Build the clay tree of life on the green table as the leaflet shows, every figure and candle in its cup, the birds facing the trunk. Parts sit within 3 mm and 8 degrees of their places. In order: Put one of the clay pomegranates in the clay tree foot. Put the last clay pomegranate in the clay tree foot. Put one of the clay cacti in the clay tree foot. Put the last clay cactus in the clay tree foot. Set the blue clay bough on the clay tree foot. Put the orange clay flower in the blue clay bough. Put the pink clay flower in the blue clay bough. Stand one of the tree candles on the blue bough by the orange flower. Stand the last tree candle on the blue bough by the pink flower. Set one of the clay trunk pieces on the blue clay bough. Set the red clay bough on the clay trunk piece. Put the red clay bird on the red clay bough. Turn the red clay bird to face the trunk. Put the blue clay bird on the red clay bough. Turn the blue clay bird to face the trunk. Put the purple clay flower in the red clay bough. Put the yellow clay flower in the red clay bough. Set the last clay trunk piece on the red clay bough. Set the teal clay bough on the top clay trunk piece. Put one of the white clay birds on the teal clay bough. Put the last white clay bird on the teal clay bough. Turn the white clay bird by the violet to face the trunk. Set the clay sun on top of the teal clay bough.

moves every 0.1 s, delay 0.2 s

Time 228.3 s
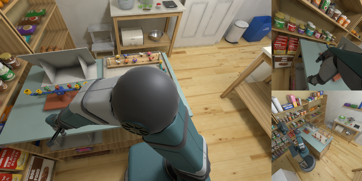C555 R411657296481597484417493555036t515512625i515582626m506543574e507547273 E500554

hold
hold
R501500501 B500500500
R508501509499503501500
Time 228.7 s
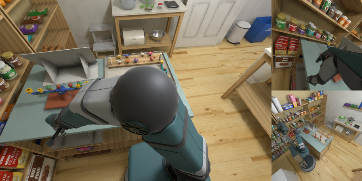C555 R411657297481597485417493555036t515512625i515582626m506543574e507547272 E500554

R516502518498507502500
R524504528498510502500
R530506535497513503500
R533506540497515504500
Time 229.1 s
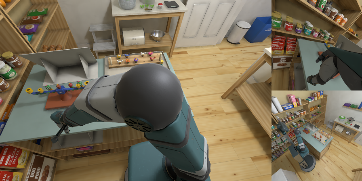C555 R416657302479596484421492561036t515512625i515582626m506543574e508546273 E500554

R535506542497516504500
R537506543497516503500
R537507543497516503500
R537507544498517504500
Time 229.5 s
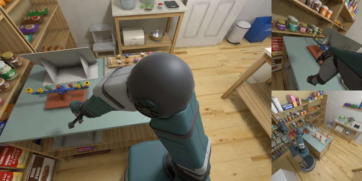C555 R429660318470594486437492577036t515512625i515582626m506543574e513545278 E500554

R537507544498517505500
R537506544498517504500
R536506545498517504500
R535507546499517504500
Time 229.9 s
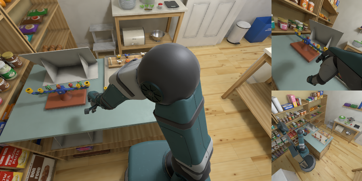C555 R443663335461592490458492590036t515512625i515582626m506543574e517545283 E500554

R534507546499516504500
R532507547499516505500
R531507549499516505500
R529506550499515504500
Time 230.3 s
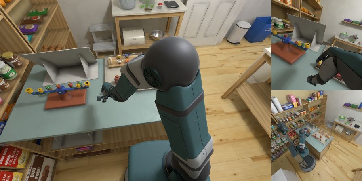C555 R456665353454589498481493598036t515512625i515582626m506543574e519547291 E500554

R528506550500514504500
R526506551500514505500
R524506551500513505500
R523506552500512504500
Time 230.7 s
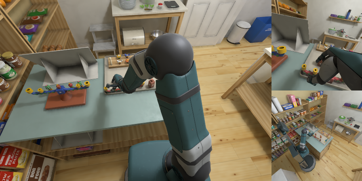C555 R466667371449586506500493600036t515512625i515582626m506543574e521551300 E500554

R522506552500511504500
R521506553500511505500
R520506553501511505500
R520506552501510505500
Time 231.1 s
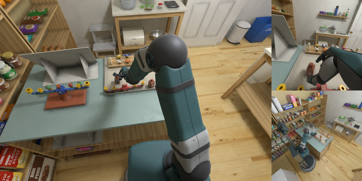C555 R475670395444582515520495598036t515512625i515582626m506543574e523558311 E500554

R520506552501510505500
R520505552501509505500
R520506552501509504500
R519506551501508504500
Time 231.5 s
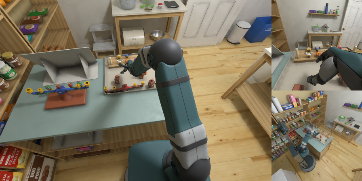C555 R483672417441577524534497594036t515512625i515582626m506543574e525567321 E500554

R518506549501508505500
R517505544501507504500
R514505536501506503500
R511505526501504503500
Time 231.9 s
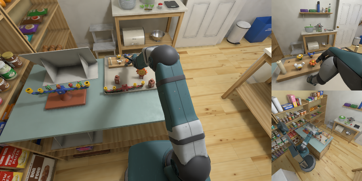C555 R489675438440573531545499589036t515512625i515582626m506543574e527578331 E500554

R508504518501503502500
R505504511
R503504505
R502504501
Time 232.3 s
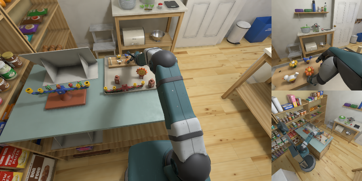C555 R493676448439571535550500587036t515512625i515582626m506543574e529587336 E500554

R501502501
hold
hold
hold
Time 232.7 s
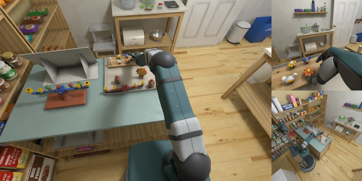C555 R494678449439571535550500587036t515512625i515582626m506543574e529589337 E500554

R495506503
R490512506500499500500
R488515507500499500500
R489512506500499500500
R492508504
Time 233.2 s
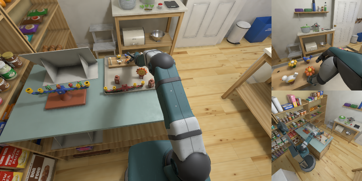C555 R491681450439571535549500587036t515512625i515582626m506543574e528592338 E500554

R495505502
R498502501
R500501500500500500500
hold
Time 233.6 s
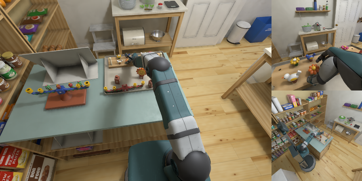C555 R488684452438571534548500588036t515512625i515582626m506543574e526597339 E500554

R500500500
hold
hold
R500500500
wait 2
R500500500t500505500i500495500
hold
Rt500505500i500495500
Rt500504500i500495500
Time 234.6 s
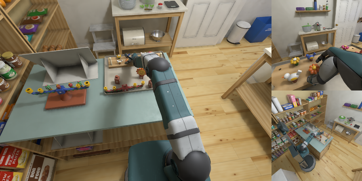C555 R488685452438571534548500588035t515512625i515581626m506543574e526598339 E500554

Rt500504500i500495500
Rt500504500i500494500
Rt500505500i500494500
Rt500505500i500494500
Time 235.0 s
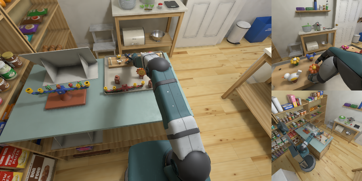C555 R488685452438571534548500588025t515519625i515574626m506543574e526598339 E500554

Rt500502499i500498499
Rt501505499i501494499m500500499
Rt501507498i501492498m500500497
hold
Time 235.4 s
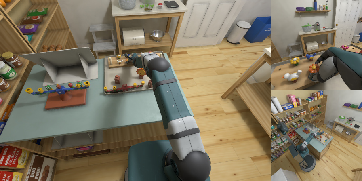C555 R488685452438571534548500588022t515520625i515572626m506543574e526598339 E500554

R500496500t500508499m500500497
R500490500m500500497
R498482498m500500497
R496476495500499500500
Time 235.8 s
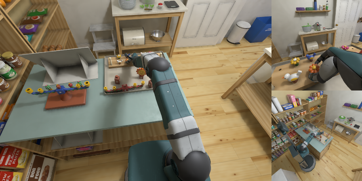C555 R488684452438571534548500588021t515521624i516571625m506543570e526598339 E500554

R489475489500498500500t501508499m501500497
R480478480500496500500
R471482472500495500500
R466485466499494500500m500501498
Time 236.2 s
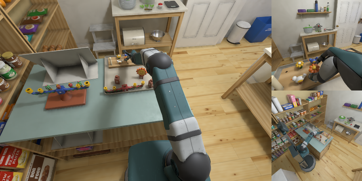C555 R484674449437571533546500589021t515521624i515571625m506543567e526590336 E500554

R463487464499493500500
R461488463500492500500
R460490462500492500500
R460491462500492500500
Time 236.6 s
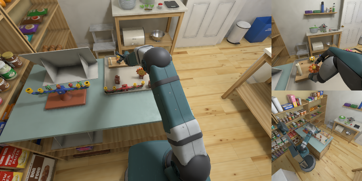C555 R470668435435571527538500592021t515521624i515571625m507544565e521580330 E500554

R460491462500492500500
R460490462500492500500
R459490463499492500500
R457491464499491500500
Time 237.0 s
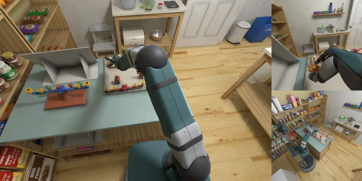C555 R454664419432571519527500596021t515521624i515571625m507544564e516572322 E500554

R456491466500491500500
R455491468500491500500
R454490469500491500500
R453490471500491500500
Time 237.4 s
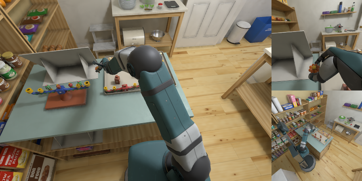C555 R439661406430571512517500599021t515521624i515571625m507544564e510568315 E500554

R452491473500492500500
R451491475499492500500
R450491477500492501500
R450491478500492501500
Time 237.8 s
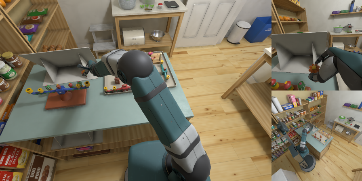C555 R417657392430571502503500600021t515521624i515571625m507544564e503568310 E500554

R449491479500493500500
R449491480500493500500
R449491481500493500500
R449491481500493501500
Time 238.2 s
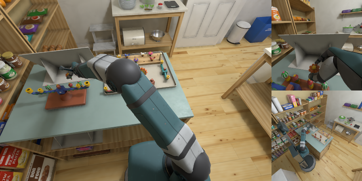C555 R396653383430571494491500600021t515521624i515571625m507544564e495573307 E500554

R449491481500494501500
R450492481500494501500t502508499m500501499
R452493482500494500500
R456494484500495500500
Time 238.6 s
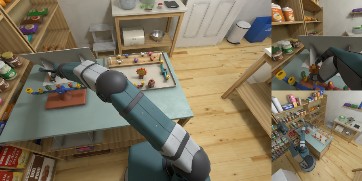C555 R374649375431571487482501598021t515521624i515571625m507544564e486582305 E500554

R464496487501496501500
R474498491501497501500
R484500494
R492503496500499501500
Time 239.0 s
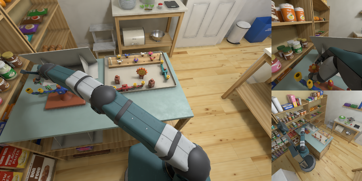C555 R357648368432571482475500597022t516521625i515571625m507545564e478599304 E500554

R497504498
R499503500
R500503501
R500502500
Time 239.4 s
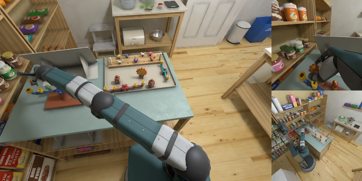C555 R354649367432571481473500596022t516521625i515571625m507545564e475608304 E500554

R500500500
hold
hold
hold
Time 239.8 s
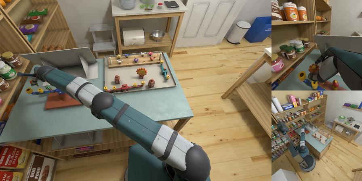C555 R354650367432571481473500596022t516521625i515571625m507545564e475609304 E500554

R502501496
R504502491500499500500
R505503488
R505503489501499500500
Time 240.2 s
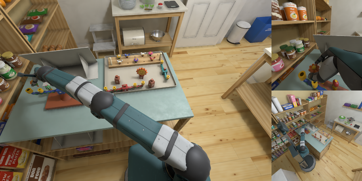C555 R354650366432571481473500596022t516521625i515571625m507545564e475607303 E500554

R503504493
R501505498
R499506501500500499500
R498506502
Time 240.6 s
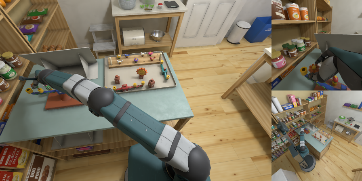C555 R356651363432571481472499596022t516521625i515571625m507545564e476598302 E500554

R499505501t500507499
R500504500
R500503500
R500503500
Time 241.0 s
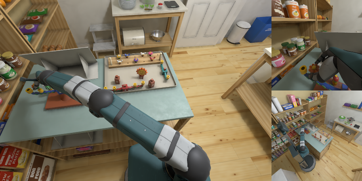C555 R355654363433571480472500596022t516521625i515571625m507545564e476601302 E500554

hold
hold
hold
R501503500
R501506500
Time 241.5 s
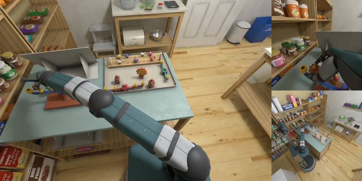C555 R355655363433571481472500596022t515521625i515571625m507545564e475602302 E500554

R500506500
R500504500
hold
hold
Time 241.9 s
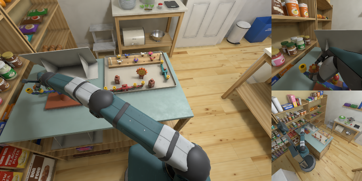C555 R355657363433571480472500596022t515521625i515571625m507545564e475603302 E500554

hold
Rt500504499i500496499
Rt500501500i500499500
Rt500498500i500502500
Rt500496500i500504500
Rt500490500i500510500m500499503
Rm500499505
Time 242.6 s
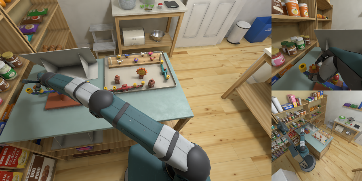C555 R355657363433571481472500596024t515520625i515572625m507545564e475603302 E500554

Rt500495500m500500506
Rm500500506
Rm500500505
Rm500499504
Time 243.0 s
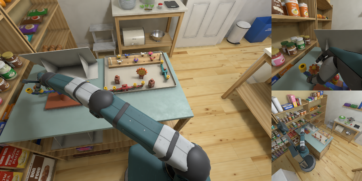C555 R355657363433571481472500596036t515511625i515581625m507544569e475603302 E500554

R500495499
R500487499
R506480502
R517479506501501500500m500500501
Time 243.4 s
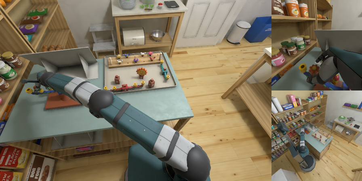C555 R355656363433571480472500596036t515512625i515582625m507544573e475603302 E500554

R530484511501503500500
R541492515501504499500
R548499518502504498500
R550503518502504498500
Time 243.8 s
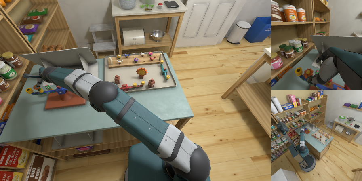C555 R364649366432571483475498597036t515512625i515582625m507543574e479591302 E500554

R550505518501505499500
R550506519501505499500
R550507519502505498500
R549507519502505498500
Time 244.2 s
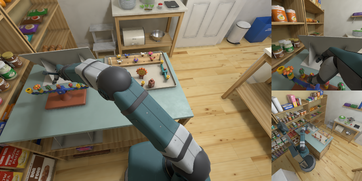C555 R385650374432573490481496598036t515512625i515582625m507543574e489576303 E500554

R549507519502506499500
R550507519501506499500
R550507519501506498500
R550506519502506498500
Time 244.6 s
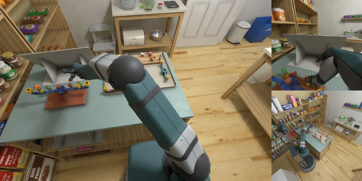C555 R403653381432574497488494599036t515512625i515582625m507543574e498568305 E500554

R548506518502506498500
R545506517501506498500
R539505515501506499500
R532504513501505499500
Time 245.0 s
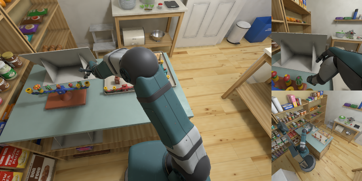C555 R426656390434575505498491600036t515512625i515582625m507543574e506564307 E500554

R524504510
R516502506500502499500
R510501503
hold
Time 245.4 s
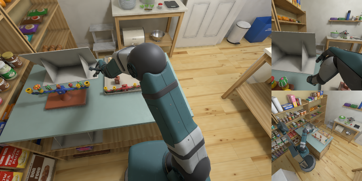C555 R437657394436576510503490599036t515512625i515582625m507543574e511562309 E500554

R502500501500500500500
hold
hold
R500500500 B499500497
B496500489
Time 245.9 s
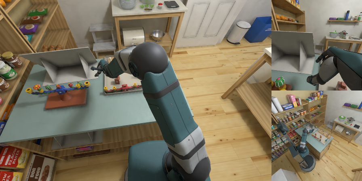C555 R440658395436576511505490599036t515512625i515582625m507543574e512562309 E500554

B491500478
R501499500 B487500466
R501499500 B483501454
R501500501 B479501444
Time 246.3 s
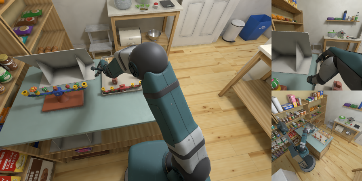C555 R440658395436576510505490599036t515512625i515582625m507543574e512562309 E500554

B475501437
R501499499 B473502431
B471502424
R502500501500500500500 B470502422
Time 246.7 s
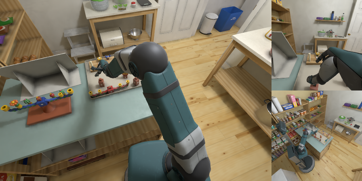C555 R440658396436576511505490599036t515512625i515582625m507543574e510562310 E500554

B469502421
B469502421
B470502423
B472502427
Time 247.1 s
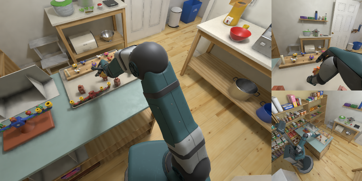C555 R440658396436576511505490599036t515512625i515582625m507543574e512562310 E500554

B474502433
R500500500 B477502442
B481501451
R499500500 B485501462
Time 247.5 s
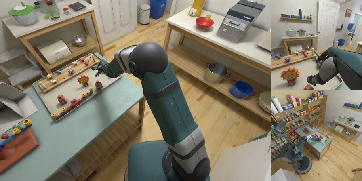C555 R440658396436576511505490599036t515512625i515582625m507543574e510562310 E500554

B489501472
B494501483
R499500500 B499500496
B505501510
